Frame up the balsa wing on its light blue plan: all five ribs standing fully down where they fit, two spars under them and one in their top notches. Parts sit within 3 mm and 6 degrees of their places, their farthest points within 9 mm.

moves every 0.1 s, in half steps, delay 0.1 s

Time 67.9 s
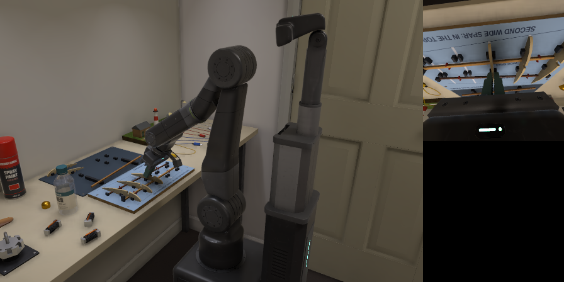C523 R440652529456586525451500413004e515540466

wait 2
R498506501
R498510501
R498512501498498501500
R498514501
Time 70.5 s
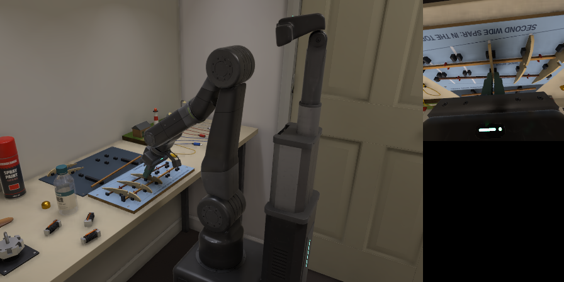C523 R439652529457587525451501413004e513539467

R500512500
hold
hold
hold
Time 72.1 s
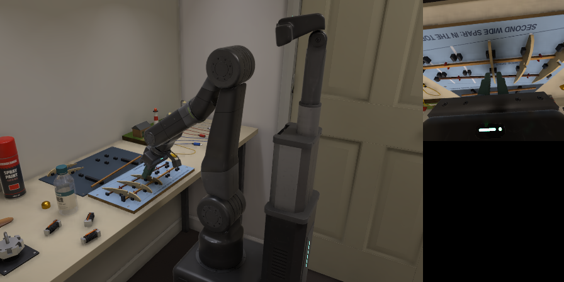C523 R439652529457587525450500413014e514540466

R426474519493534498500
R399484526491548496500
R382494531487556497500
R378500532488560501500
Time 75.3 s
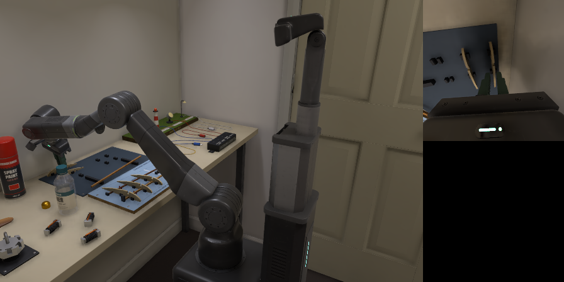C523 R350654552497595531414482548014e431577493

R501504502
hold
hold
R502498499500500500496
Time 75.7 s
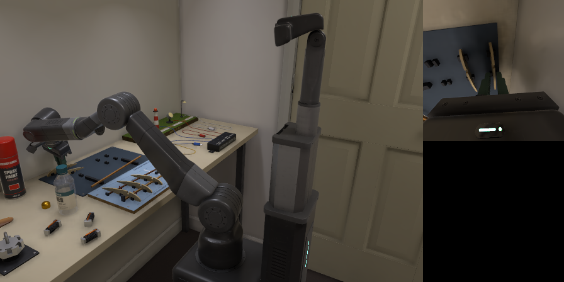C523 R350656553497595531414482548014e431578493

R502500499
R502500499500500500496
R502500499500500500497
hold
hold
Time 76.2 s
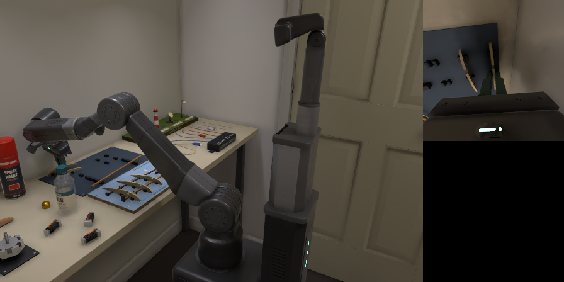C523 R350656553497595531414482548009e431578494

hold
R504498499500500500497
hold
hold
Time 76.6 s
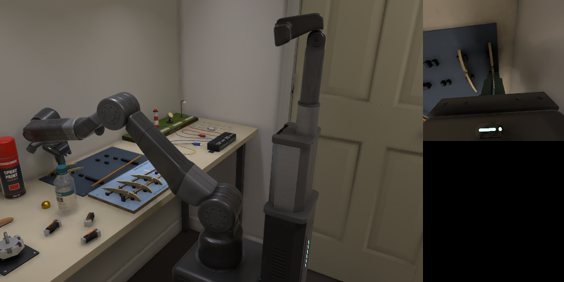C523 R349656553497595531414482548004e431578494

R504484499
R508466498500498500500
R524448496500490500500
R544446495499480498500
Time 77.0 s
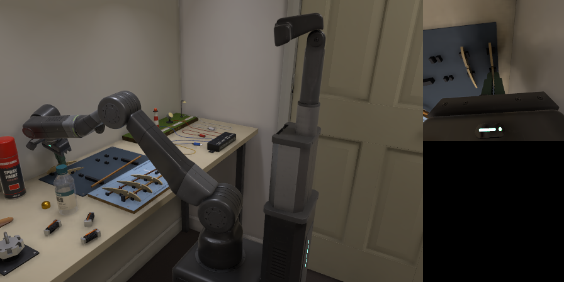C523 R350652552497595531413482547004e432577493

R577456492499466496500
R605474491498454494500
R621488489498446494500
R627496487498442492500
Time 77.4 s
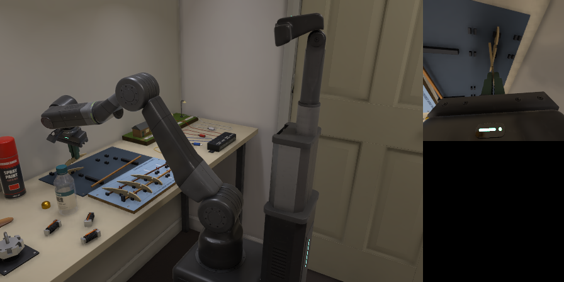C523 R372644551490595528402485515004e453558490

R629498487500442492500
R629498487500440492500
R631500486500440492500
R631500486502442491500
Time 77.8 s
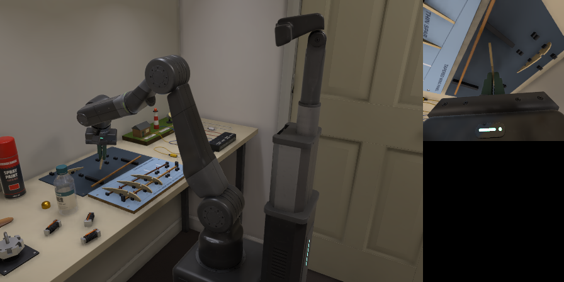C523 R396644548484596523403490476004e470548486

R629498487504442493500
R629498487504440493500
R625502488504442493500
R619506487504446493500
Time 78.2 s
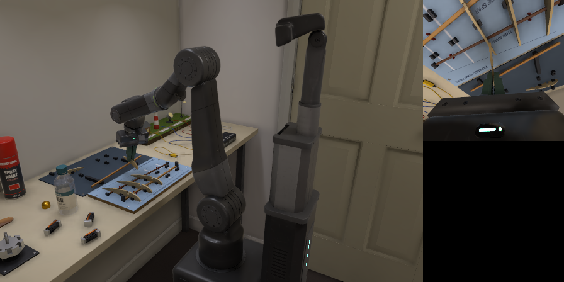C523 R424644545479596518423495436004e491542480

R600514488505454495500
R580522491503462495500
R552526495501474496500
R531524498501486498500
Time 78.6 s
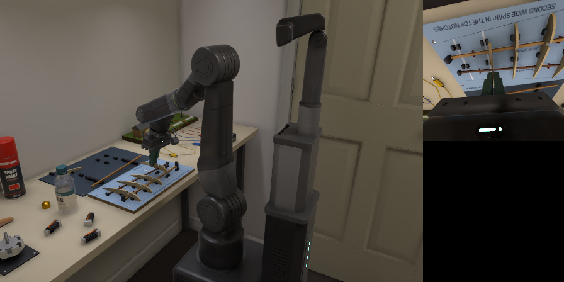C523 R445648543477597513447499415004e504540474

R514516498502494499500
R504508499
R500502500
hold
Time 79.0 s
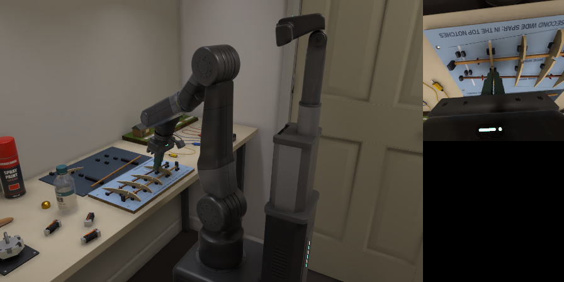C523 R447651543477597513451500413004e504540474

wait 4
R498500499
hold
hold
hold
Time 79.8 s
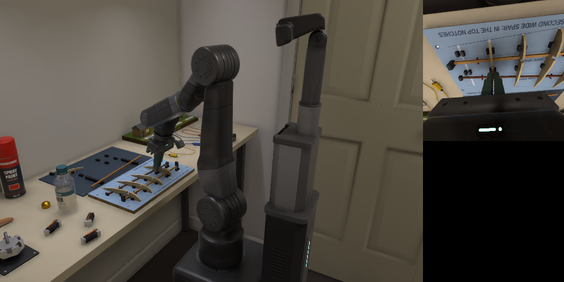C523 R447651543477597513451500413004e504540474

hold
R502502501
R502504501499500498500
R500508500
R499510498
R499510498
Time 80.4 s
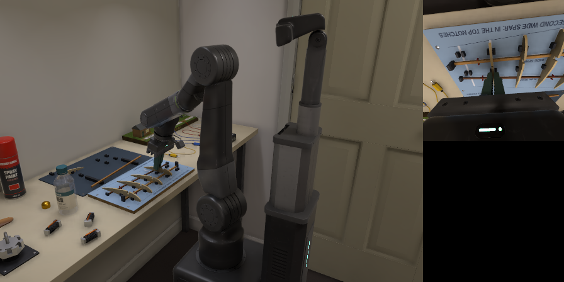C523 R447652543478597513451500413004e503540475

R500510500
R500510500
R500506500
hold
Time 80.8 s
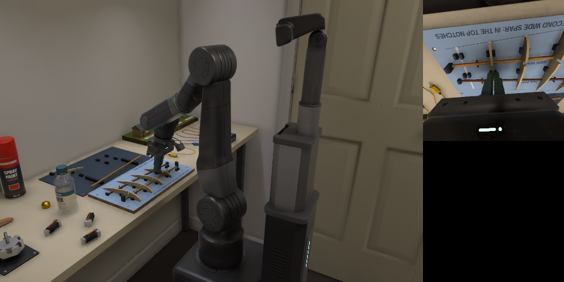C523 R447654543478597513451500413004e502540476

R500504500
hold
R500500500
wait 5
R500500500500500500510
hold
hold
hold
hold
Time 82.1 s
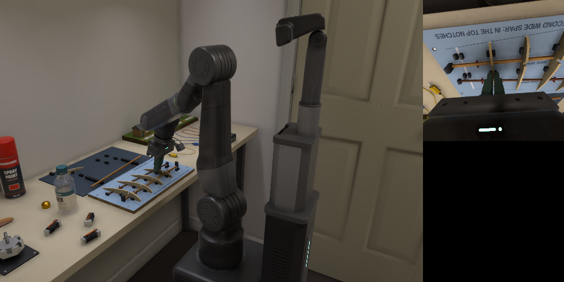C523 R447654543478597513451500413007e502540476

hold
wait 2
R500492500
R502486499
R502480499
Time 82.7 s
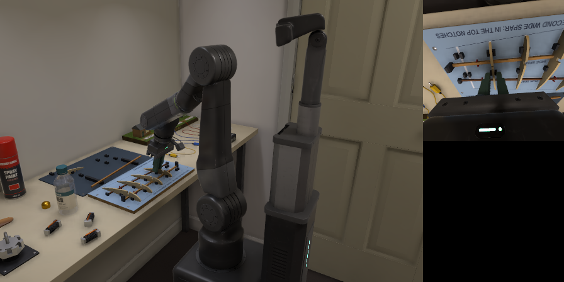C523 R447653543478597513451500413014e502540476

R504478501
R505482505
R508490506
R510498506
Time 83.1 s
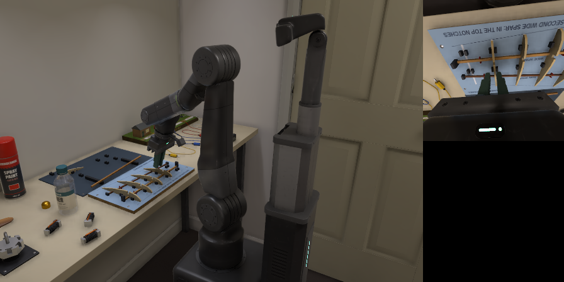C523 R448649544478597513451500413014e504540474

R509500504
R505500503
R502500501
hold
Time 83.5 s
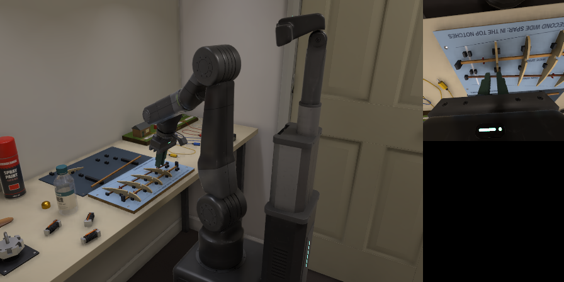C523 R450649545478597513451500413014e504540474

hold
R500500500501498502500
R500504500
R500508500
R499512498
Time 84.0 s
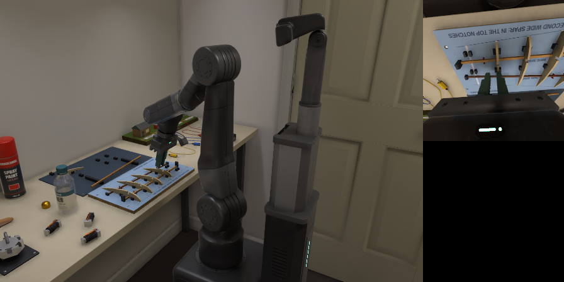C523 R450649545477597513452500413014e504540474

R499512498
R500510500
R500510500
hold
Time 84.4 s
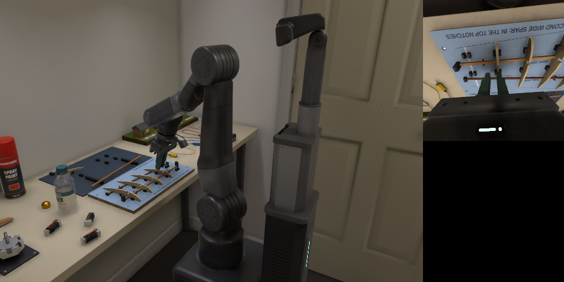C523 R449651545477596513451500413014e503540475

hold
R500502500
R498494499500502500500
R481480499500510500500
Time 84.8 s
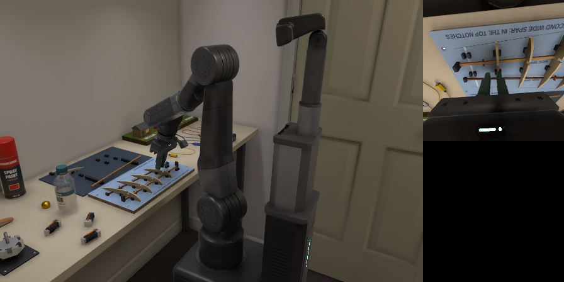C523 R449651545477597512451500413014e504540475

R457472501502522499500
R424478501502536501500
R397488500502550501500
R382494500502558501500
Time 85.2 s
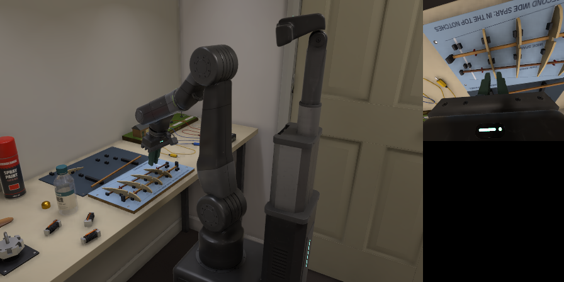C523 R440647545479596517438500422014e501540475

R376498500503562503500
R374498500503564505500
R376500500503564503500
R376500500503564503500
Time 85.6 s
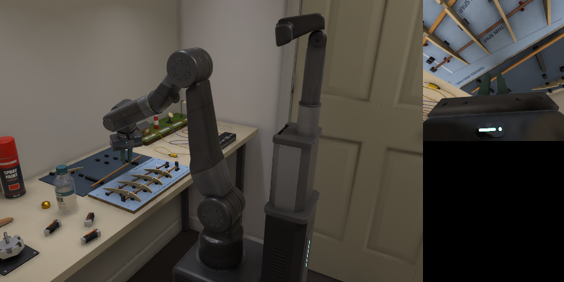C523 R410646545490596528407501462014e478545483

R376500500503564503500
R378500499504564501500
R382502498504562501500
R389506496502558501500
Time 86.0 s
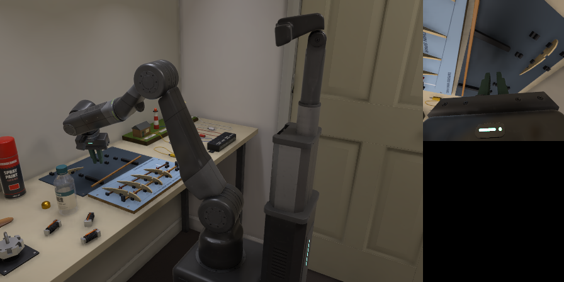C523 R383647545504595532400501510014e452558487

R400510497502552501500
R421512498502542501500
R444510498502530501500
R468504498502516501500
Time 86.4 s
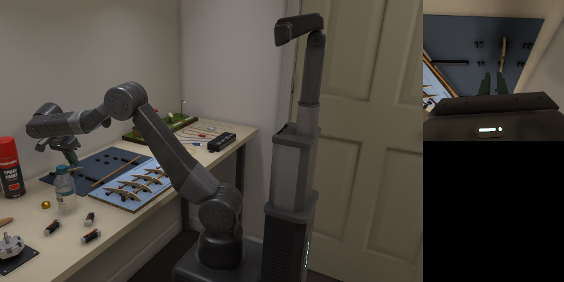C523 R363649545515594530410500544014e434573489

R487500499501506502500
R498498501501502502500
hold
hold
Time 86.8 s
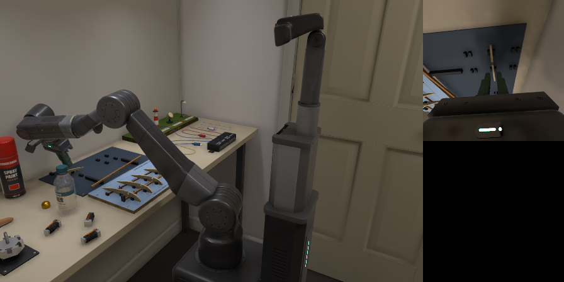C523 R360650544517594530413500549014e432575489

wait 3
R502498501
R504498501
hold
hold
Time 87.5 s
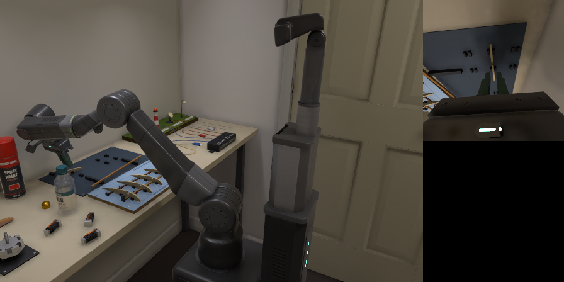C523 R360650544516594530413500549014e432575489

hold
R503506503
R503514505
R506520507
R505522505
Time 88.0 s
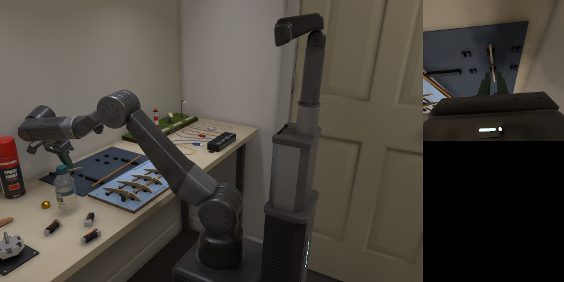C523 R360652545516594530413499549014e432575490

R505518505
R503512503
R502506501
hold
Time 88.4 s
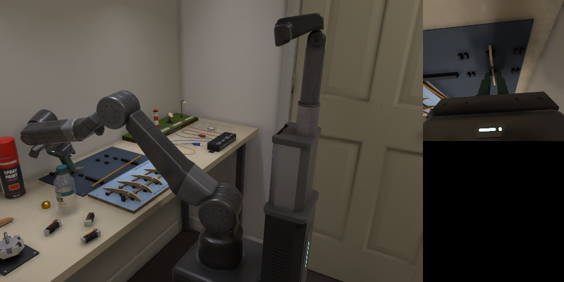C523 R361656546516594530413500549014e431576491

hold
R502498499500500500496
hold
R502500499500500500496
hold
R502498499500500500497
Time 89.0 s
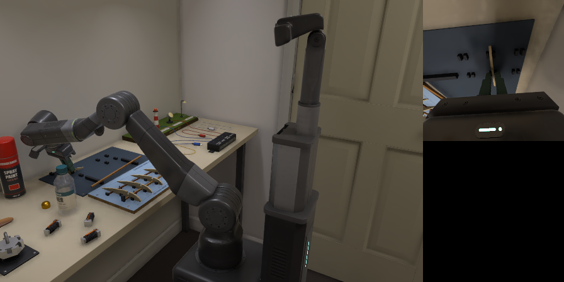C523 R361656546517594530413500549009e431576491

hold
hold
R502498499500500500497
R502498499500500500497
hold
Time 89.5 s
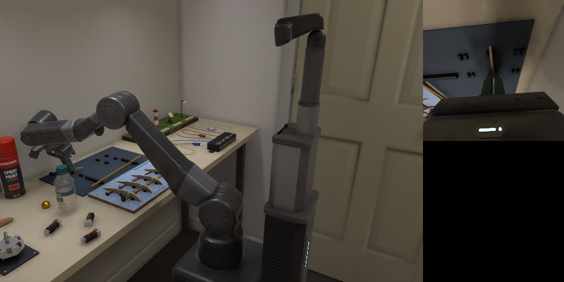C523 R361656546517594530413500549004e431576491

hold
R502500501500500500504
hold
hold
hold
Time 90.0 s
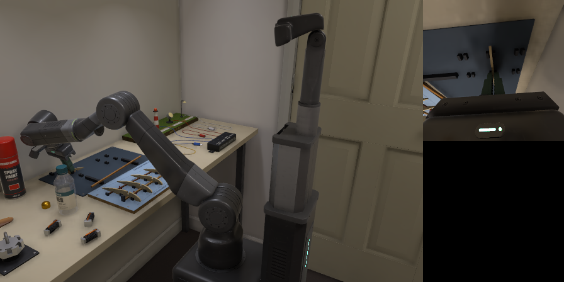C523 R361656546517594530413500549004e431576491

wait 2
R502484499500500500492
R506468498500498500500
R521452503500490500500
R543446507500480500500
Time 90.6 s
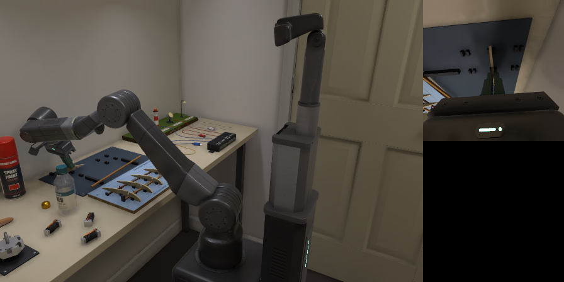C523 R362650546516594531411500546004e434573490

R575454511498466501500
R603472512500454500500
R618486517500446500500
R622494516500442500500
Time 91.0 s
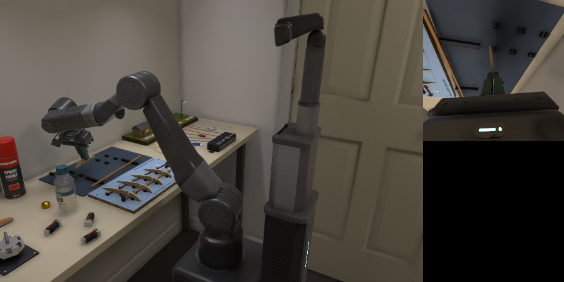C523 R382644549505594534401500515004e455556488

R624498517500442500500
R626500515500442500500
R625500513500440500500
R625500513499440498500
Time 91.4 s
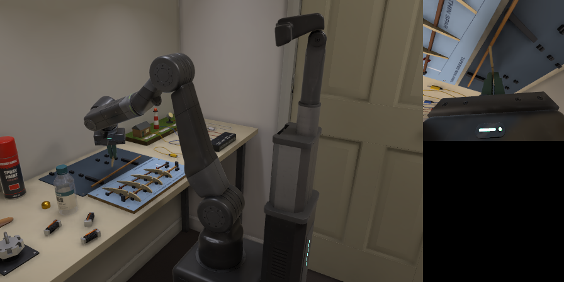C523 R406644552491594533403499476004e474547485

R625498513501440498500
R623498513501442498500
R620500510500442500500
R614506509499444498500
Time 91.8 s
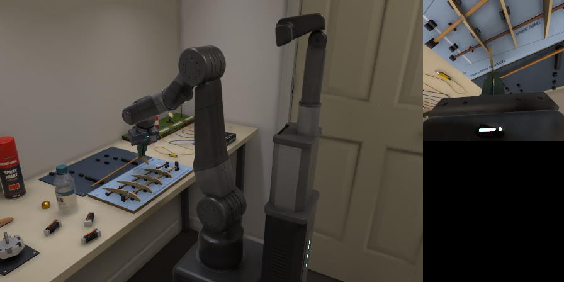C523 R436644556476594525426499432004e498540478

R598514510501452498500
R578524506501462498500
R551526505499474498500
R530524503499486498500
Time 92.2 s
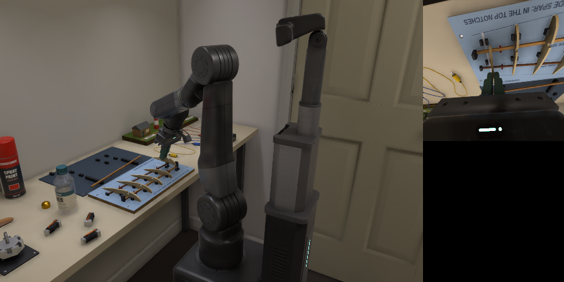C523 R453648557470594518449500414004e503540478

R513516501499494498500
R504506499
hold
hold
hold
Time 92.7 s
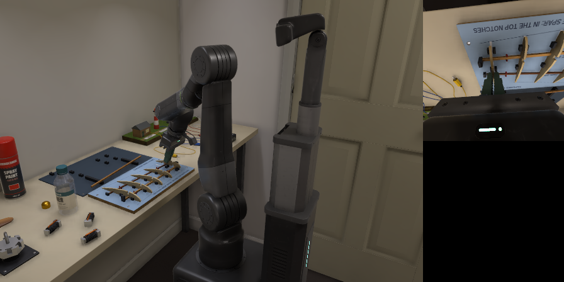C523 R455650557470594517451500413004e503540479

R499500498
hold
R498500499
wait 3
R502502499
hold
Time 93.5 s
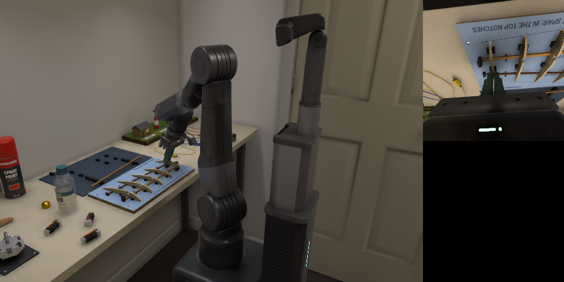C523 R455650557470594517451500413004e502540479

R501504498501500502500
R501508498
R499510498
R500510500
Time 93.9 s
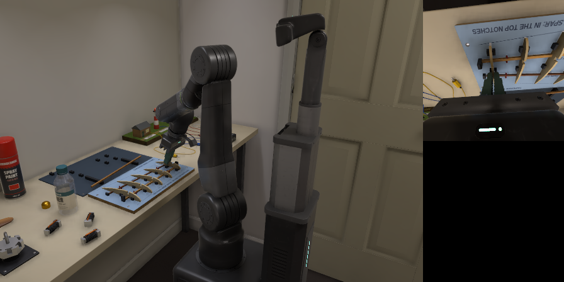C523 R455652557469594517451500413004e502540480

R500510500
R500512500
R500510500
R500500500
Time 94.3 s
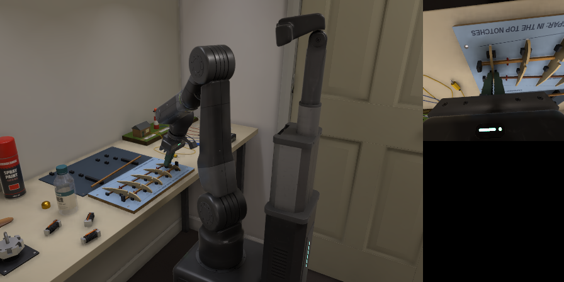C523 R455654557470594517451500413004e501540481

hold
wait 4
R500500500500500500510
hold
hold
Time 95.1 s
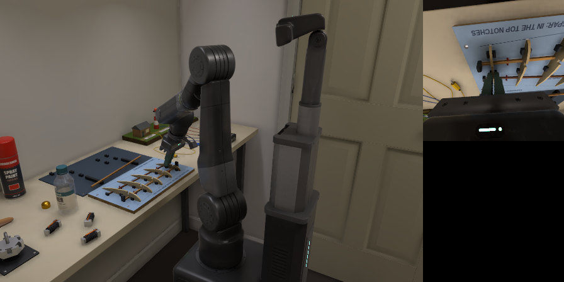C523 R455654557469594517451499413004e501540481

hold
hold
hold
R499480498
R499460496499502498500
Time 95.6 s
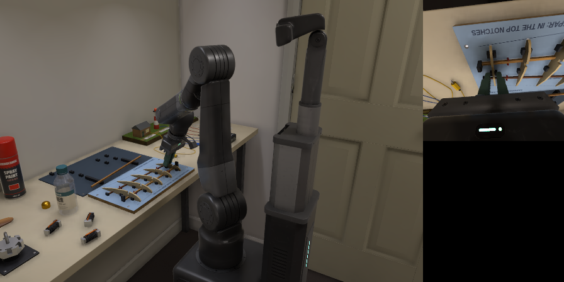C523 R455654557470594517451500413014e501540481

R490442492498510494500
R477434490496520491500
R459442480488534485500
R445460473482546480500
